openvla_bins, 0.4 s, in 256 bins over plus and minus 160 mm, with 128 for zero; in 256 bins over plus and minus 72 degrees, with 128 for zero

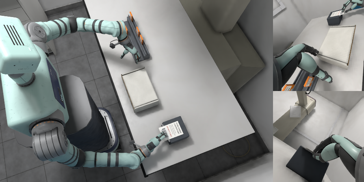R 140 231 1132, 64 -37 68, 49 -48 -72, 1, tips 13 32 104, 18 45 105, 3 48 105. L -41 -181 1214, -19 55 81, -95 -30 -2, 81, tips 12 7 104, 17 -86 105, 4 -86 106. Base. Camera 1217, -1 -37 -93

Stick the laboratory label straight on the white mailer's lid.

127 128 126 128 128 128 0 128 128 128 128 128 129 128 128 128 128 128 128 128 128 128 255 128 128 128 128 128 128 128 128 128 128 128 128
